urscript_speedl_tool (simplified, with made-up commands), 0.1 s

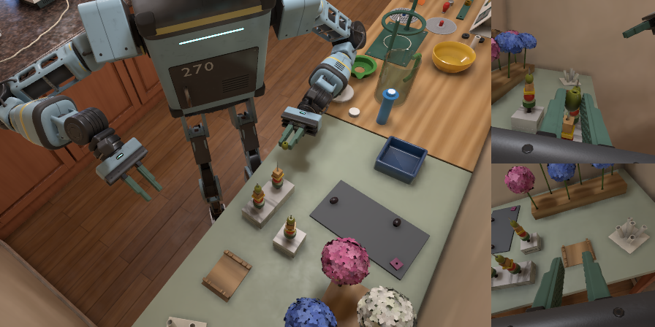R -269 681 434, 64 58 -51, -63 0 -78, 24. L 61 774 639, -51 0 -86, -86 9 51, 19. Base. Camera 972, -6 80 59, 100 7 0

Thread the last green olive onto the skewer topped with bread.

right: speedl(in_tool([0.000, 0.000, 0.000, 0.00, 0.00, 0.00]), a=5)
right: rq_move(200)
left: speedl(in_tool([0.000, -0.003, 0.117, 0.00, 0.00, 0.00]), a=5)
left: rq_move(214)
set_base([0.000, 0.000, 0.00])
